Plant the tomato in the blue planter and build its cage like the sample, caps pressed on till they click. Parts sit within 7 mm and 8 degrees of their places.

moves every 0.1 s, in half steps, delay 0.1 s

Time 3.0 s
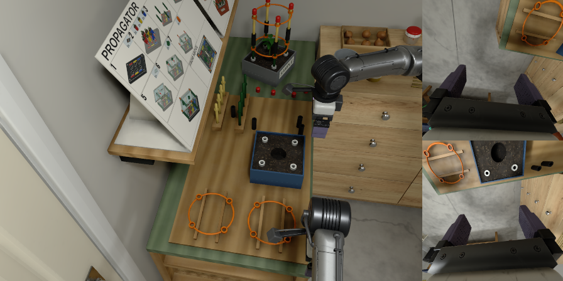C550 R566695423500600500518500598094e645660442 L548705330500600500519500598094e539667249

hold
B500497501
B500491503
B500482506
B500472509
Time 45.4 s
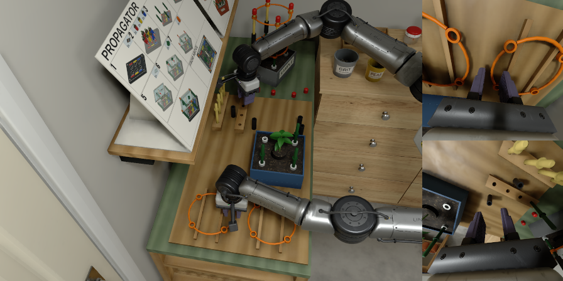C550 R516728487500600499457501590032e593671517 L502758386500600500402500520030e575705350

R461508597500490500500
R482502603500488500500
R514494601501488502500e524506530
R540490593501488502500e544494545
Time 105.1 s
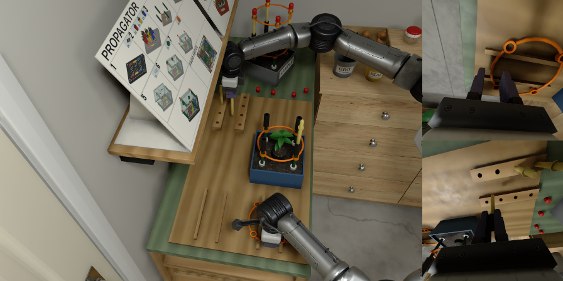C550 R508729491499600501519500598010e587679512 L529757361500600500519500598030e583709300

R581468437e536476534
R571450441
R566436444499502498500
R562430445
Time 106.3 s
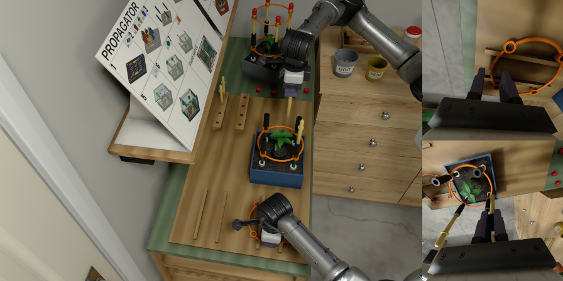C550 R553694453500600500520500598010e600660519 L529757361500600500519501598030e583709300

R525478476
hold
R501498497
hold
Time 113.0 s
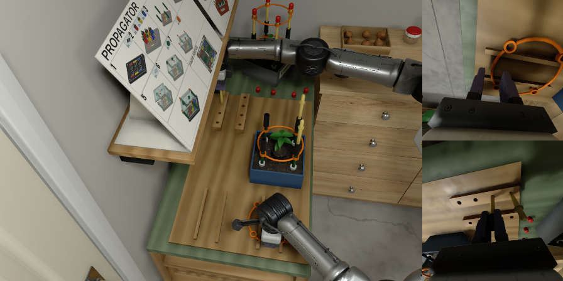C550 R495738514500600500520500598010e574691493 L529757361500600499519501598030e583709300

R520464475
R531476460e542464568
R540484452e543466562
R551486440e543474558
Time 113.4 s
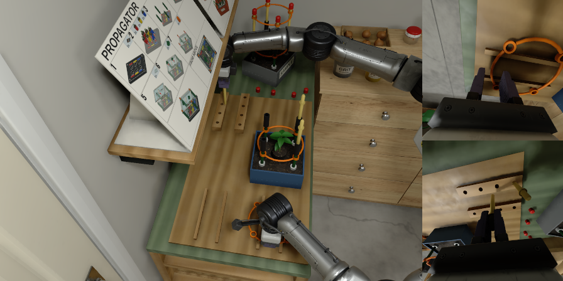C550 R500731507500600501520499598010e581684504 L529757361500600500519500598030e583709300

R560488424497500499500e545480554
R565490417e537484542
R564490412e529484529
R559482411e517482515
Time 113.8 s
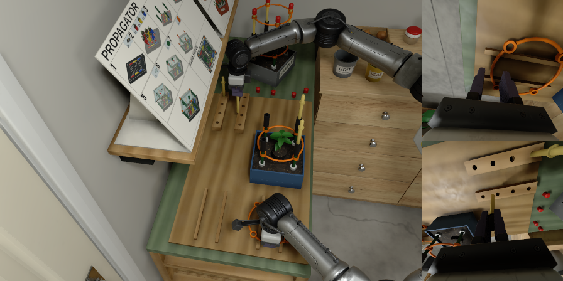C550 R513728491499600500520500598010e590679516 L529757361500600500519500598030e583709300

R552474411e507480503
R539458410e495476489
R527446413e487470477
R514434416e480464465
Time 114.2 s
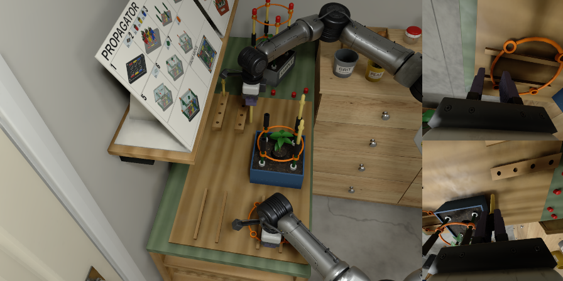C550 R523721472500600500520500598010e592674517 L529757361500600500519501598030e583709300

R505426420e477462458
R502424422500498500500e475460452
R500426423e476460449
R501428421e478460445
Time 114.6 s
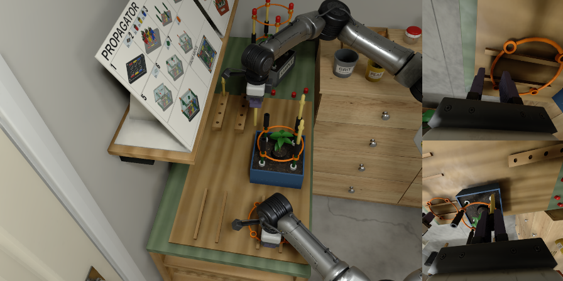C550 R525706455500600500519500598010e588666509 L529757361500600499519501598030e583709300

R504432418e478462440
R508440414e479464439
R514452412e482468440
R515468425e487476451
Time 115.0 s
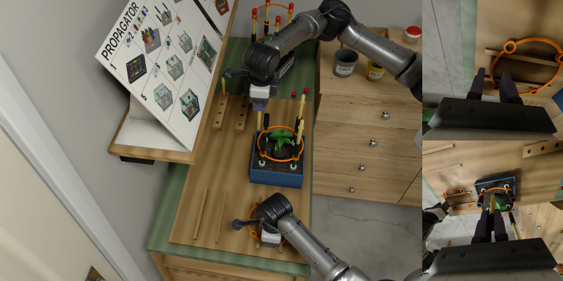C550 R526692437500600500519500598010e583658496 L529757361500600499519501598030e583709300

R514484445
R509494470
hold
hold
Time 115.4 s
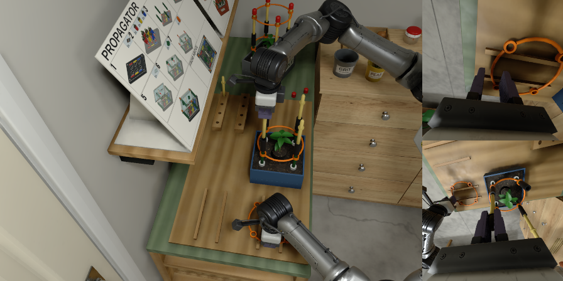C550 R528688427500600500519500598010e581654488 L529757361500600500519501598030e583709300

hold
R500510500
R500518500
R501526502
R501530502
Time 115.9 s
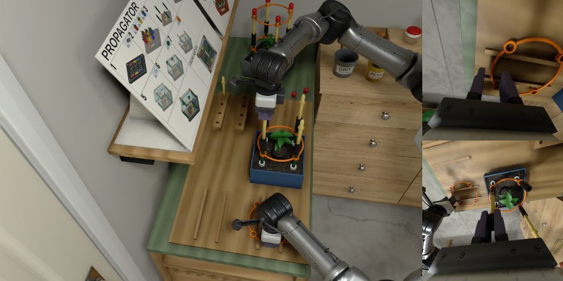C550 R528690426500600500519500598010e581655488 L529757361500600500519501598030e583709300

R500530500
R500526500
R500516500
R500506500
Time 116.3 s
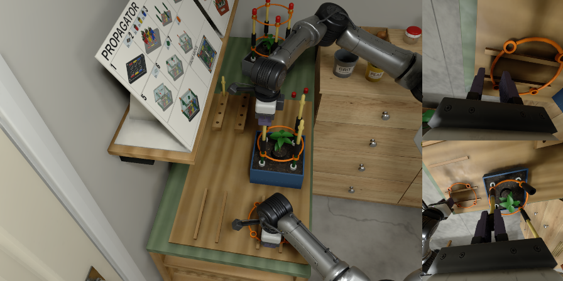C550 R528696427500600500519500598010e580658490 L529757361500600500519501598030e583709300

hold
hold
R500502500499500498518
hold
hold
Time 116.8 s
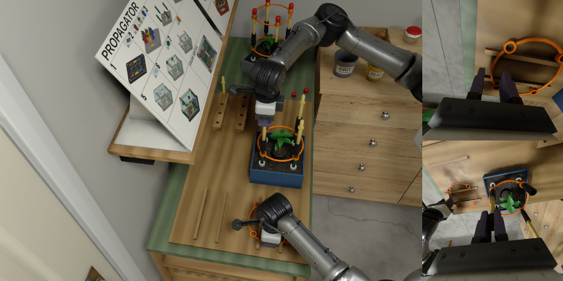C550 R528697427500600499519501598010e580659490 L529757361500600500519501598030e583709300

hold
hold
hold
R500490500
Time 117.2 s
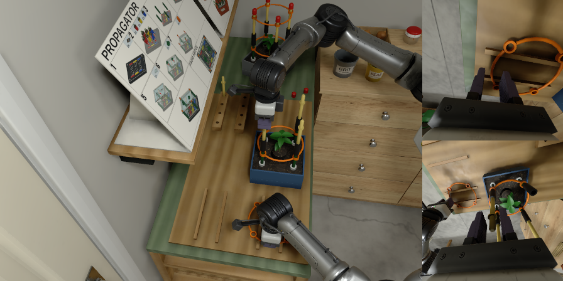C550 R528697427500600499519501598028e580659490 L529757361500600500519501598030e583709300

R500474500
R499456506501500502504
R495446518502500503500e513470498
R490460543502500506500
